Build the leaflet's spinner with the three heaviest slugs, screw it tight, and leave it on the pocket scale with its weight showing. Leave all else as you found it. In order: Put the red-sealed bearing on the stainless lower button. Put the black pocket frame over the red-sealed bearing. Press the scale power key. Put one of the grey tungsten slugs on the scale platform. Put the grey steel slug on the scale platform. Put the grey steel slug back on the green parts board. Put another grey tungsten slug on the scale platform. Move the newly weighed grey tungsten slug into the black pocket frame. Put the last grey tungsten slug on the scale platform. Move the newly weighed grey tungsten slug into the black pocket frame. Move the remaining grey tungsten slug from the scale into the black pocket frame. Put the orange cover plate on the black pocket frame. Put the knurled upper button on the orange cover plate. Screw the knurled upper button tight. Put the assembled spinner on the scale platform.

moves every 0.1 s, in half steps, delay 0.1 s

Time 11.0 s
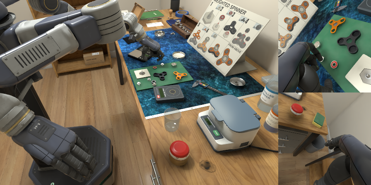C540 R455602310500600500597500474096t515488623i521606624m504606625r487607622l472604602e477543369 L514639472499600500401499515026t516482607i516425608m506456574r490460566l478461560e426607521

L510508483t500494498i501506498m500500499r500500498l501500499
Lt500500499i501504499m499500500r500500499l501500500
Lt501499499i501505499m500500501
Lm500500501r500500501
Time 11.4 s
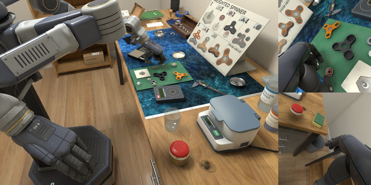C540 R455602310500600500597500474096t515488623i521606624m504606625r487607622l472604602e477543369 L515640470500600500402500518019t517477606i517430608m506457574r490460565l479461560e427606520

L498500500t500499499i500503499
L498502500t500491498i501509497m500500497r500499498l500500498
L498516502t500499500i500502500m500500499r500499500l500500499
L498530502t500496499i500503499m500500498r500500498l500500498
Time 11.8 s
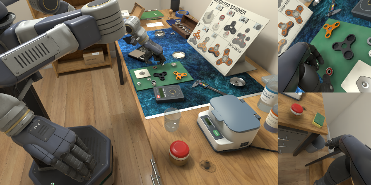C540 R455602310500600500597500474096t515488623i521606624m504606625r487607622l472604602e477543369 L515642470500600500402500518011t517472605i518436606m506457573r490459565l479461559e427607520

L498530502t500503501i499495501m500500502r500500501l500500501
L498522500i499496501
L498514500
L498508500
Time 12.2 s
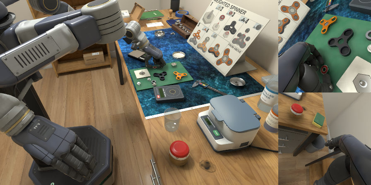C540 R455602310500600500597500474096t515488623i521606624m504606625r487607622l472604602e477543369 L515648470500600500402500518016t517475606i517432607m506457574r490460566l479461559e425609519

hold
hold
Lt501496500i501504500
hold
Lt500496500i500505500
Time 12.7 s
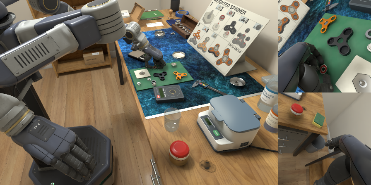C540 R455602310500600500597500474096t515488623i521606624m504606625r487607622l472604602e477543369 L515648470500600500402500518013t517473606i518433607m506457575r490459566l478461560e425609519

L498500500i500504500
Lt500498500i500504500
Lt500502500i500500501
Lt500500499i500502499m500500499r500500499l500500499
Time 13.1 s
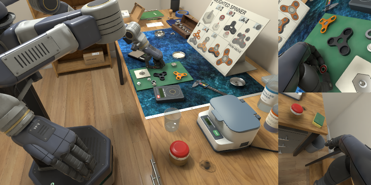C540 R455602310500600500597500474096t515488623i521606624m504606625r487607622l472604602e477543369 L515648470500600500402500518009t517471606i518436608m506457574r490459566l478461560e425609519

Lt500498499i500503499m500500497r500500497l501500497
hold
Lt501497499i501504499m500500497r500500497l501499497
Lm500500497r500500497l501500498
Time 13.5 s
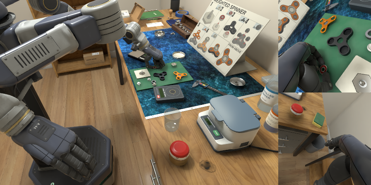C540 R455602310500600500597500474096t515488623i521606624m504606625r487607622l472604602e477543369 L515648470500600500402500518008t517470606i518437607m506457571r490460563l479461556e425609519

Lt500497499m500500497l500500498
Lm500500497r500500497l500500498
Lm500500497l500499498
L498496500
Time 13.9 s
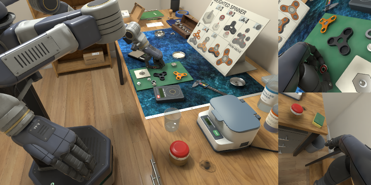C540 R455602310500600500597500474096t515488623i521606624m504606625r487607622l472604602e477543369 L515648470500600500402500518008t518470606i518437607m506457567r490460559l479460554e425609519

L498490500m500499498r500499498l500499499
L500482500
L498478500
L491476495i500505498m500500499r499499499l500499499
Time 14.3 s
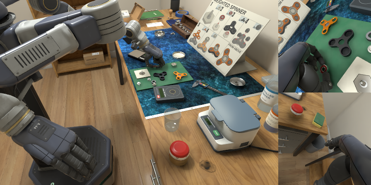C540 R455602310500600500597500474096t515488623i521606624m504606625r487607622l472604602e477543369 L515645470500600500402500518008t518470606i518437608m506456565r490459558l478459553e425608519

L482474488
L466474476e499498504
L451478464
L444484459
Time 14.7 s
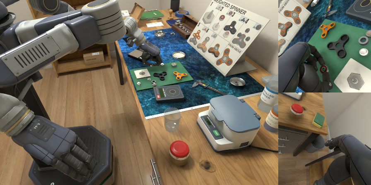C540 R455602310500600500597500474096t515488623i521606624m504606625r487607622l472604602e477543369 L508640465500600500402500518008t518470606i518437608m506456565r490458557l478458552e424609520

L446488461
L457492470
L469496478
L482498488
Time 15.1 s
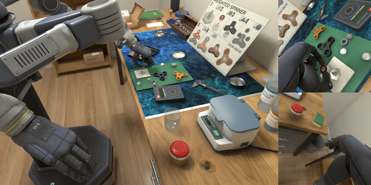C540 R455602310500600500597500474096t515488623i521606624m504606625r487607622l472604602e477543369 L499638458500600500402500518008t518470606i518437608m506456565r490458557l478458552e421612517

hold
hold
hold
L496512501
L496524501e490504501
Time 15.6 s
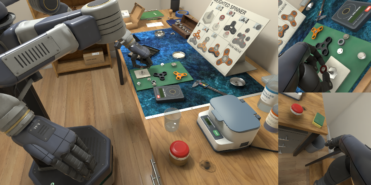C540 R455602310500600500597500474096t515488623i521606624m504606625r487607622l472604602e477543369 L498638458500600500402500518008t518470606i518437608m506456565r490458557l478458552e421613517

L496522503
L498514502
L498510500
L498510500
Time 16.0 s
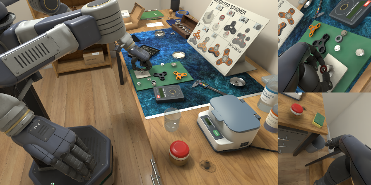C540 R455602310500600500597500474096t515488623i521606624m504606625r487607622l472604602e477543369 L498643458500600500402500518008t518470606i518437608m506456565r490458557l478458552e419614517

L498510500
L498510500
L498510500
L498508500t500498499i501504499
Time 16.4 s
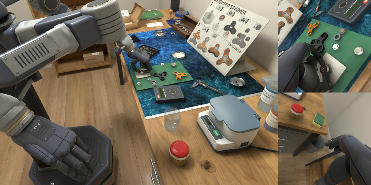C540 R455602310500600500597500474096t515488623i521606624m504606625r487607622l472604602e477543369 L498645458500600500402500518008t518470606i518437608m506456565r490458557l478458552e418615516

Lt500499500i500501500
Lt500501500i500499500
Lt500503500i500498499
Lt500504500i500497499
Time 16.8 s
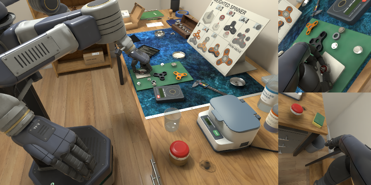C540 R455602310500600500597500474096t515488623i521606624m504606625r487607622l472604602e477543369 L498646458500600500402500518010t518470606i518436608m506456565r490458557l478458552e418615516

hold
Lt500501500m500501503r500500502l500501501
Lm500501506r500501504l500500503
Lm500500506l501502505
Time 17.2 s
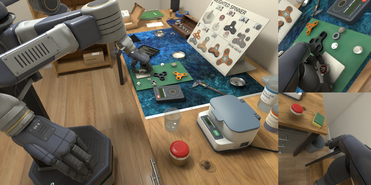C540 R455602310500600500597500474096t515488623i521606624m504606625r487607622l472604602e477543369 L498646458500600500402500518014t518474606i518434607m506456566r490458558l478459553e418615516

Lm500500505r501503504l500500503
Lm500500504r501502503l500500502
Lr500501503l500500502
L500492500r500499503l501501503
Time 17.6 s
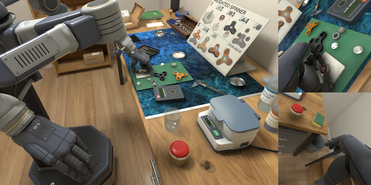C540 R455602310500600500597500474096t515488623i521606624m504606625r487607622l472604602e477543369 L498646458500600500402500518013t518473606i518433607m506457573r490461563l478459557e418615516

L500484500
L498476500
L500472502500502500500t499503500i499497500
L518482500500516500500
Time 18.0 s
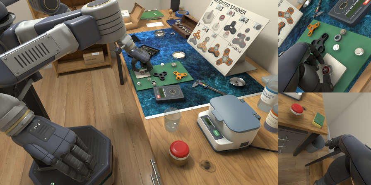C540 R455602310500600500597500474096t515488623i521606624m504606625r487607622l472604602e477543369 L498642458500600500402500518014t518473606i518433607m506457574r490460566l479460559e420613517

L540492495500530500500
L550498495500534500500
L552498495500536500500
L552498495500538500500
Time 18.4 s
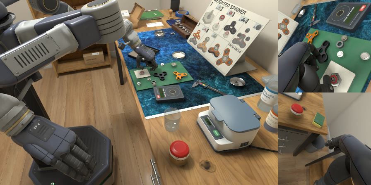C540 R455602310500600500597500474096t515488623i521606624m504606625r487607622l472604602e477543369 L507641457499600501408499539018t517476606i517430607m506457574r490460566l479460559e429606519

L552498495498538498500e547460504
L552498495498536498500
L550498497500536500500
L546498496500534500500
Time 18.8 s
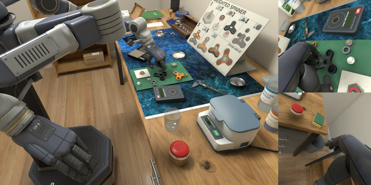C540 R455602310500600500597500474096t515488623i521606624m504606625r487607622l472604602e477543369 L519640455499600500423499563018t517476606i517430607m506457574r490460566l479460559e440598518

L540496496498528498500
L520498497498516498500
L504498499
hold
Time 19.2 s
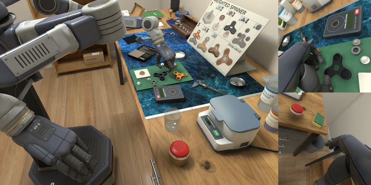C540 R455602310500600500597500474096t515488623i521606624m504606625r487607622l472604602e477543369 L526640455499600500435500576018t517476606i517430607m506457574r490460566l479460559e444595515

hold
hold
hold
L496518501
L496532503
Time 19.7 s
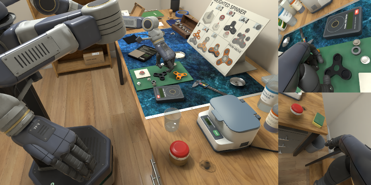C540 R455602310500600500597500474096t515488623i521606624m504606625r487607622l472604602e477543369 L526640455500600500434500575018t517476606i517430607m506457574r490460566l479460559e444596515

L496530503
L498522500
L498516498
L498508500
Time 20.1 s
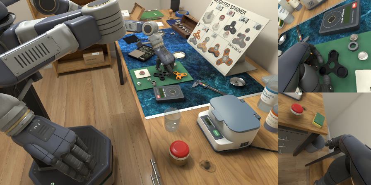C540 R455602310500600500597500474096t515488623i521606624m504606625r487607622l472604602e477543369 L526647455499600500434500575018t517476606i517430607m506457574r490460566l479460559e443598514

L498502502
hold
Lt501496500i501504501
L498500500t501495500
Li501505500
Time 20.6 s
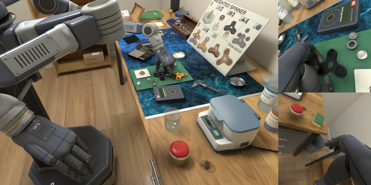C540 R455602310500600500597500474096t515488623i521606624m504606625r487607622l472604602e477543369 L526648455500600500434500575015t517475606i517432608m506457574r490460566l479460559e443599514

Li500505500
Lt500498500i500505500
Lt500502500i500501500
Lt500499499i501502499m500500499r500500499l500500499
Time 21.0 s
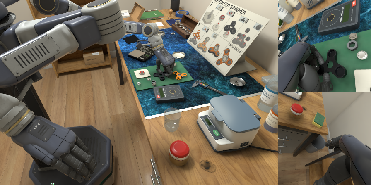C540 R455602310500600500597500474096t515488623i521606624m504606625r487607622l472604602e477543369 L526648455500600500434500575011t517472607i518436608m506457574r490460566l479460559e443599514

Lt500496498i501504498m500500497r500500497l500500497
Li501505498
Lt501495498i501507498m500500497r500500497l501500498
Lm500500497r500500497l501499498
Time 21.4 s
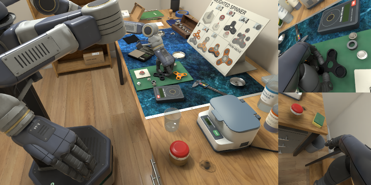C540 R455602310500600500597500474096t515488623i521606624m504606625r487607622l472604602e477543369 L526648455500600500434500575010t518471606i518436607m506457571r491460563l479460556e443599514

Lm500500497l501499498
Lt500495498m500500497r500500497l500500498
Lm500500497r500500497l500500498
L498496500
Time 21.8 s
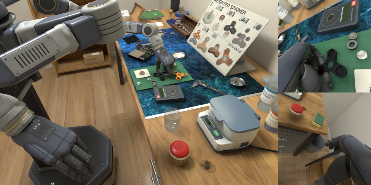C540 R455602310500600500597500474096t515488623i521606624m504606625r487607622l472604602e477543369 L526648455500600500434500575010t518471606i518436608m506457567r491460559l479460554e443599514

L498490500m500500497r499499498l500499498
L498482500
L498478502
L489474508i501507497m500499499r500499499l500499499e500488514
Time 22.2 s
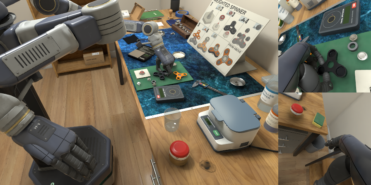C540 R455602310500600500597500474096t515488623i521606624m504606625r487607622l472604602e477543369 L526645455500600500434500575010t518471606i518436608m506457564r490459557l479459552e443598515

L478472513
L457478526
L438484537m500499499r500498499
L431488542
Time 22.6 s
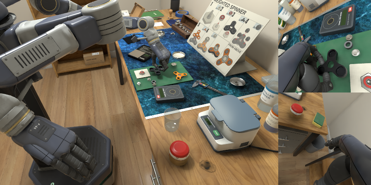C540 R455602310500600500597500474096t515488623i521606624m504606625r487607622l472604602e477543369 L517640460500600500434500575010t518471606i518436608m506455563r490458556l478458551e436599521

L435492539
L448496529e455508524
L463496521
L481498511
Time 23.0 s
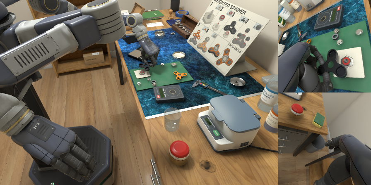C540 R455602310500600500597500474096t515488623i521606624m504606625r487607622l472604602e477543369 L506639467500600500434500575011t518471606i518436608m506455562r490457556l478458551e424602527

hold
L498500500
hold
L495500497
L485504476
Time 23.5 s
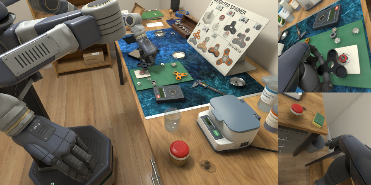C540 R455602310500600500597500474096t515488623i521606624m504606625r487607622l472604602e477543369 L505639468500600500434500575011t518471606i518436608m506455562r490457556l478458551e424602527

L476510457
L483514466
L492514487
L498514498
